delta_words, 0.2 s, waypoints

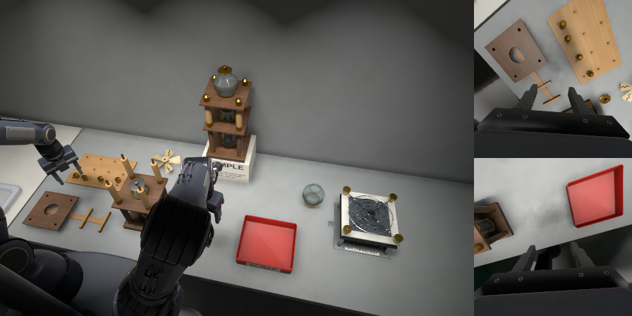R -113 836 477, 0 100 0, 91 0 -41, 70. L -644 909 688, 0 100 0, 75 0 66, 62. Base. Camera 1887, -2 77 64, 100 2 0

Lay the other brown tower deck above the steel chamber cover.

R right 0 tipaway 0 L left 70 down 70 ccw 23 open 7 B500500500
